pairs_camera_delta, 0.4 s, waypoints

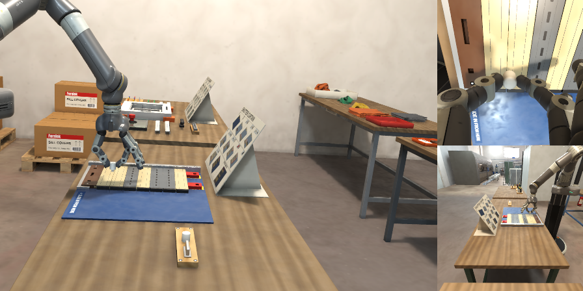R -369 56 1610, -4 97 23, 99 1 12, 16, tips 0 -22 175, 30 98 175, 0 18 177, -30 95 177. Base. Camera 541, 9 -97 -23

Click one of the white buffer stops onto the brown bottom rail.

position x=-79 y=-35 z=+101 rotation rx=+0.2 ry=-0.2 rz=+0.2 grip=-15 thumb thumb_x=+0 thumb_y=+10 thumb_z=-4 index index_x=+0 index_y=+0 index_z=+0 middle middle_x=+0 middle_y=-16 middle_z=-6 ring ring_x=+0 ring_y=+0 ring_z=+0 | base forward=+0 left=+0 turn_left=+0.0
